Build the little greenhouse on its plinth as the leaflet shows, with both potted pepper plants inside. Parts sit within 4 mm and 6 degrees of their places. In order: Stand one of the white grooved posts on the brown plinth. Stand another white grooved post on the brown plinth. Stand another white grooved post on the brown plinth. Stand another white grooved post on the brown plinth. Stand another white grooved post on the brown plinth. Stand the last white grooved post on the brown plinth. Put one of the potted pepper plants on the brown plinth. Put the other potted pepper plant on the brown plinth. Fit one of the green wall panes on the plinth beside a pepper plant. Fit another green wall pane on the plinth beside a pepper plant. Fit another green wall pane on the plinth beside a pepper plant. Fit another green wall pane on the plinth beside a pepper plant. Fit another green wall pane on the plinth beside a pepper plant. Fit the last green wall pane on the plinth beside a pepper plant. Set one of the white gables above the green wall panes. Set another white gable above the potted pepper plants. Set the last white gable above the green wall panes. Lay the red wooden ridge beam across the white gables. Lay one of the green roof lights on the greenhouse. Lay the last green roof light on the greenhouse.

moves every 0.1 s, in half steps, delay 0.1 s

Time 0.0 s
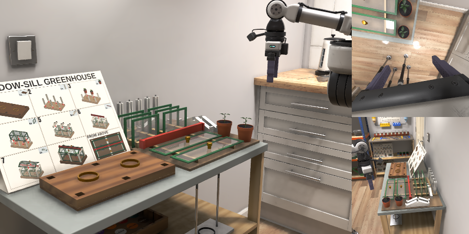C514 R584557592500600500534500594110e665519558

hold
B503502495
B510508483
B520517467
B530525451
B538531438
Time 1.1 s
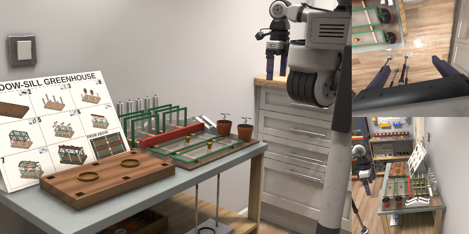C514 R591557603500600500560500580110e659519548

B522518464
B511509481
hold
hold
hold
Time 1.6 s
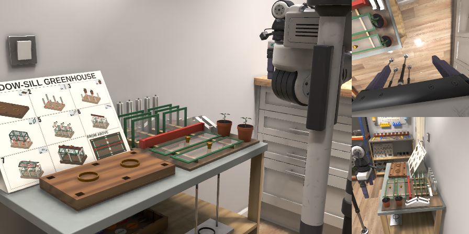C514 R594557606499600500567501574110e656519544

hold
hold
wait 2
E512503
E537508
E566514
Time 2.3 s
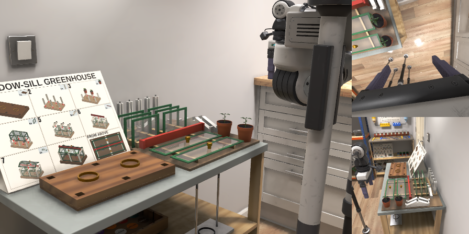C514 R594557606500600500567500574110e656519544

E582517
E574515
hold
hold
hold
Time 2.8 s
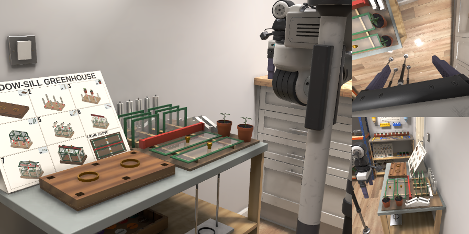C514 R594557606500600500567500574110e656519544

hold
hold
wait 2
R481502500500500500460
R458506501501500502460
R426510502501500502460
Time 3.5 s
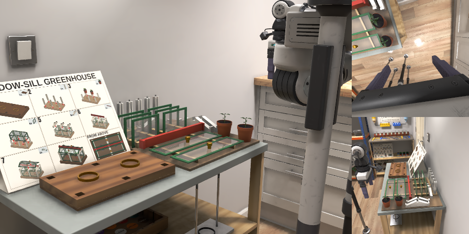C514 R592557606499600500567500574109e655519546

R403514504502500503460e462488552
R386516503504500502460
R379516503504500502460
R377516504504500502461e436492571
R377516504503500505500e431490567
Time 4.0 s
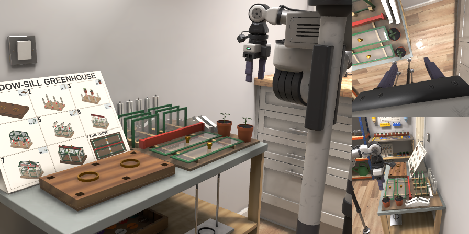C514 R566561607498600502567500574065e642516562

R379516503503500505500e426488563
R379516503503500505500e421492562
R379518503505500504500e414494559
R380516505e409498555
R379516503503500505500e406498550
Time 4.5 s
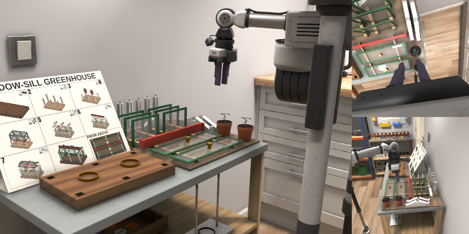C514 R536565608495600505567500574031e621514577

R377516504503500505500e403500545
R377516504505500504500
R379516503505500504500
R379516503
R379516503503500505500e393510522
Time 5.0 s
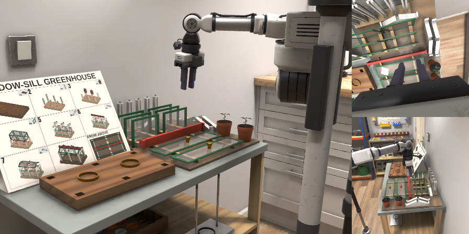C514 R508569608493599507567500574031e601514586

R378516506e391508514
R380516505505500504500e391510507
R379518503505500504500e390516501
R379518503503500505500e391520495
R380516505503502505500e387522489
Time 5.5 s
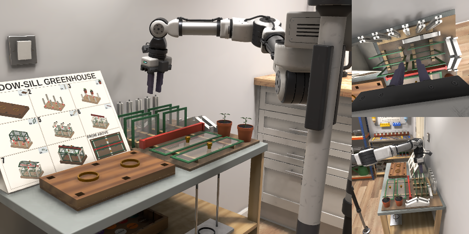C514 R478573609490599509568500574031e573517589

R384516504e387524481
R401514504505500504500e402522479
R421512502e425518479
R453506504
R476502503
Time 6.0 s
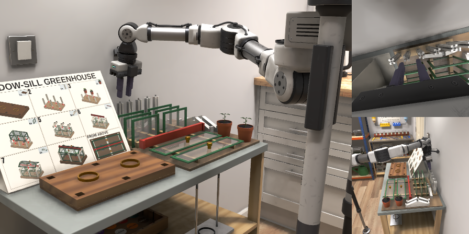C514 R452577610488599511568500573031e548523585

hold
hold
hold
hold
hold
R502512499
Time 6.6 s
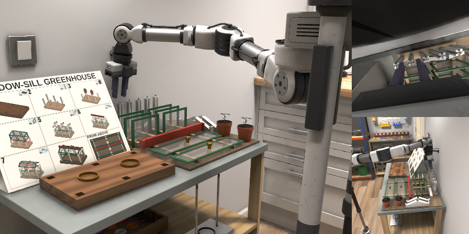C514 R449577610487598512568500573031e544524584

R502526499
R503542501498500501500
R503548501
R503546501
R499536498e501510502
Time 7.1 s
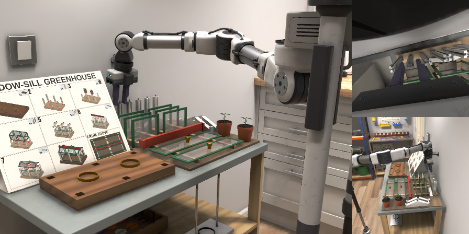C514 R449585610487598511568501573031e546527585

R500520500
R500508500
R500502500
R500502500500500500469
hold
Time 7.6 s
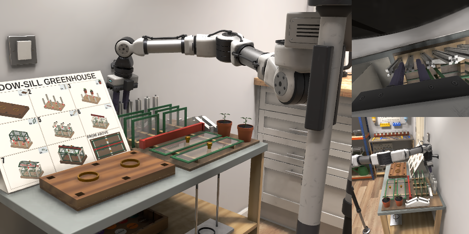C514 R449589610487598511568501573031e546529585

hold
hold
hold
hold
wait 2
R500482500
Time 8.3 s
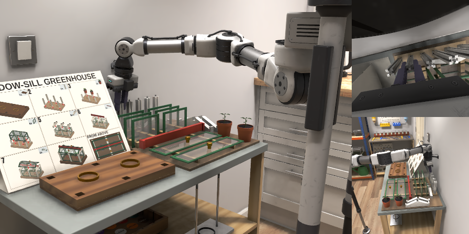C514 R449589610487598511568501573017e546529585

R500462500
R500442500
R502430496
R509414492e506454491
R518400484e515444490
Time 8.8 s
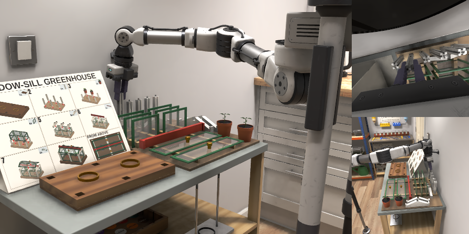C514 R450577609486598511568501573017e546525585

R529400467e529442494
R535412447e538460500
R534432427e538476504
R527450407
R514472394
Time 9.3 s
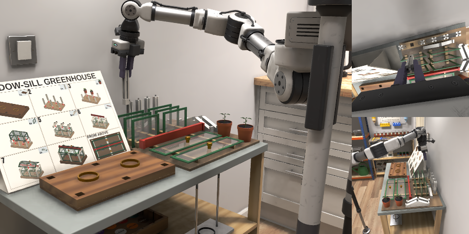C514 R457556597486598512568501573017e553514584

R500488387499502498500e494504499
R487504385e475514497
R476512387e463510490
R471520390e456500483
R467524391e448500478
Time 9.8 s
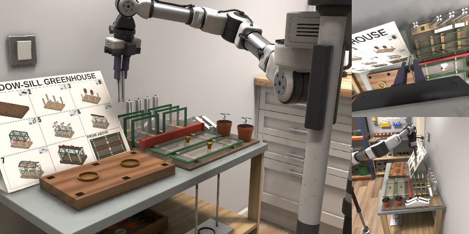C514 R454555567487598512569500573017e548513582

R462528394500502500500e444502474
R458532396e439506470
R457534397e434508466
R455536398e434510463
R452534401499500503500e431512458
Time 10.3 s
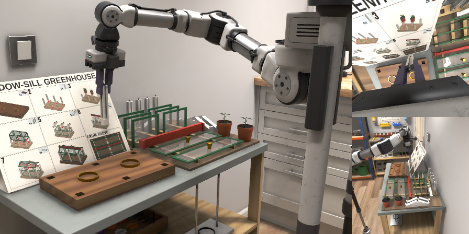C514 R444563541488599512569500572017e532514574

R451536403e430514452
R449534404e431514447
R449534404e428516439
R446534404e431520435
R446536404500502500500e431522428
